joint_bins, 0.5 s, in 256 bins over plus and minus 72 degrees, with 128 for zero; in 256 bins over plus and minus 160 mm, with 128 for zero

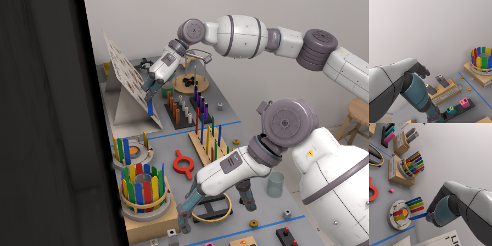R joints -23 112 68 62 128 -53 -73, 879 -672 228, 48 -17 -86, 63 75 21, 0, tips 21 47 153, 26 64 155, 9 55 78. L joints 139 16 -67 78 63 -100 55, 858 -54 331, 0 0 -100, -100 0 0, 119, tips 22 14 152, 30 -130 154, 6 -130 154. Torso joints 273. Base. Camera 1068 451 975, -21 -77 -61, -96 27 -1

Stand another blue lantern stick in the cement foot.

104 144 139 92 154 113 90 0 128 128 128 128 128 128 128 128 128 128 128 128 128 128 128 128 255 128 128 128 128 128 128 128 128 128 128 128 128 128
